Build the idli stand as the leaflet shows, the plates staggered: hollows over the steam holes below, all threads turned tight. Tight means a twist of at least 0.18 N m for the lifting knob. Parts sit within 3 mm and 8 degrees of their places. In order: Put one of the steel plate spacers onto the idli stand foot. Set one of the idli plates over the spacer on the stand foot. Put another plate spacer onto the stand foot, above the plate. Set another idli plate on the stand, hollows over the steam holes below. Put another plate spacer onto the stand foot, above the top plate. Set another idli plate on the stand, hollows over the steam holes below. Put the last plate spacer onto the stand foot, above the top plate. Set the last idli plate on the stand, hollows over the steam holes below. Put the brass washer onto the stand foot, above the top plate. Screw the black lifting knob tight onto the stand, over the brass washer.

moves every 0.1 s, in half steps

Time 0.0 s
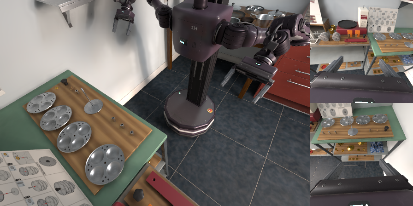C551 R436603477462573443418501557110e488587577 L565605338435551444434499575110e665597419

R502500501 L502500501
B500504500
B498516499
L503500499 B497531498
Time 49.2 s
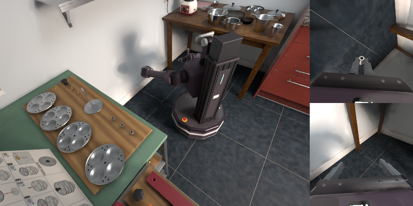C551 R560745603488557581599500515110e640757548 L527807590537576554498442582014e461708509

L496446488517528517500e483472478
L497446486518528515500e479482466
L497446486516528515500e481482467
L496446488516526515500e485476473
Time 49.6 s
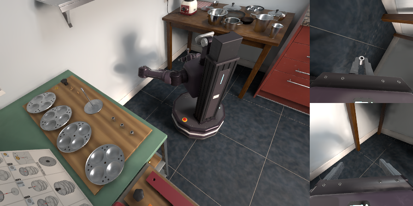C551 R560745603488557581599500515110e640758548 L526795587540573556523433571014e456702503

L496446488518526515500e488470476
L495446485518528515500
L494446487517528517500
L494448487517526517500e486492464
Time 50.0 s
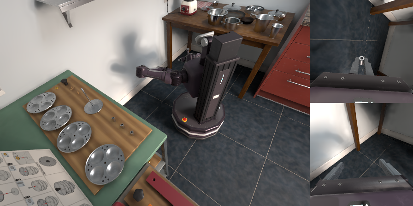C551 R559745603488557581599500515110e640757548 L525784584542571557542430557014e453696496

L496444488519526516500e486496458
L497446486519526516500
L496446488519526516500
L494446487519524516500
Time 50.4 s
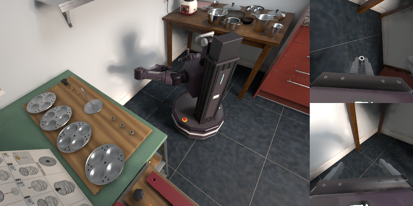C551 R560745603488557581599500515110e640757548 L523771581545567559563429533014e450693487

L495444485519524518500
L497444486519526518500
L496446488519526516500
L496446488519524516500
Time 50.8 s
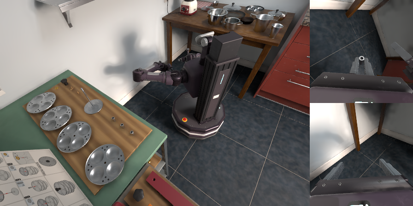C551 R560745603488557581599500515110e640757548 L522760579548565559575434512014e449691478

L497446486519524518500
L497446486519524518500
L497444486519524516500
L496446488521524517500
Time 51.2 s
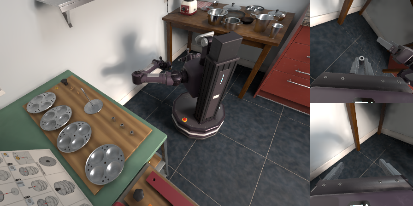C551 R560745603488557581599500515110e640757548 L521747575551562560583447484014e448690470

L496446488521524519500e499490470
L497446486521522519500
L497444486521522517500
L495444485521522517500
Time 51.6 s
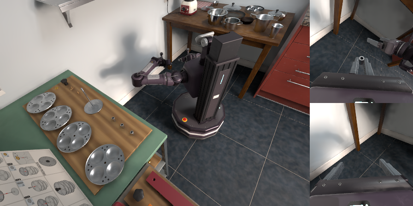C551 R560745603488557581599500515110e640758548 L520735572553558561585463462014e449689463

L497444486521524517500
L497446486521522519500
L496446488522522519500
L496444488523522518500
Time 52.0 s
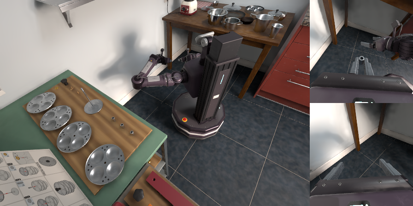C551 R560745603488557581599500515110e640758548 L519723569556555562580483443014e449690458

L497448486519522516500
L499452487518520515500
L499462491515514512500
L498476493510510508500
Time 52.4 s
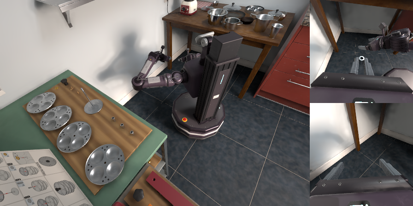C551 R560745603488557581599500515110e640758548 L518714567558554561573499431014e450691455

L500488496
hold
L502498501
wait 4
L503498499
L503498499502500501500
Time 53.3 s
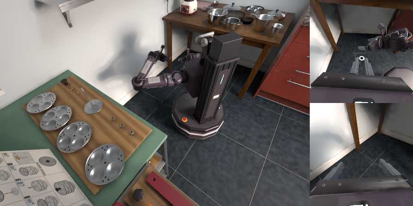C551 R560745603488557581599500515110e640758548 L518713567559553561572500430014e450691455

hold
hold
hold
R503492499e502494501 L503494499e500490500
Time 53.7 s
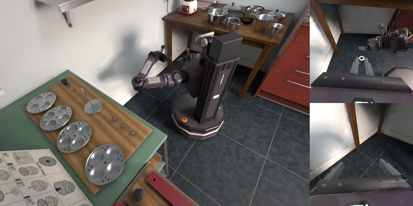C551 R560745603488557581599500515110e640758548 L518713567559553561572501430014e450691455

R503486499e502486501 L503486499e500482500
R501480498e500478500 L503478499e499478502
R500474500e500474500 L501474498e499474502
R502468501e502468501 L500468500e499468502
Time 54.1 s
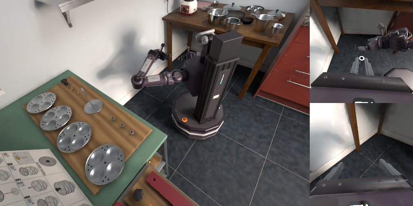C551 R559741603488557581599500515110e640753548 L518709567559553561572501430014e450686454

R502462501e502462501 L502462501e499462502
R501456498e498460499 L503456499e499458502
R501452498e494462498 L501450498e499456502
R501450498e493464497 L501448498e499456504
